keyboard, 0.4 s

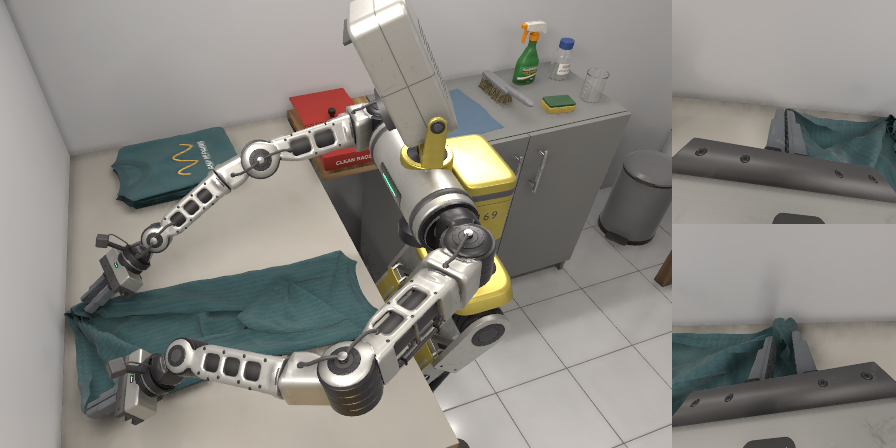R -556 928 750, -72 50 -48, -55 0 84, 24. L -427 867 463, -85 50 -18, -20 0 98, 2. Base. Camera 1748, -1 68 73, 100 1 0

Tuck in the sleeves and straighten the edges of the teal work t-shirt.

R> d6 r32 q2 l1 z3 L> z2
